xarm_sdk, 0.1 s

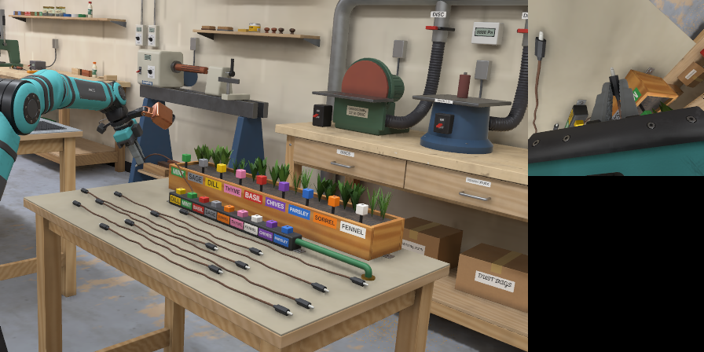R 950 343 108, 41 -20 -89, 82 51 27, 12. Camera -398 -1068 505, 81 55 -22, 57 -82 6
arm.set_servo_cartesian([950.1, 343.0, 108.2, 163.4, 21.8, 115.5])
arm.set_gripper_position(95)

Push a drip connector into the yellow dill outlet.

arm.set_servo_cartesian([934.3, 305.3, 111.6, 162.7, 32.8, 121.8])
arm.set_gripper_position(0)
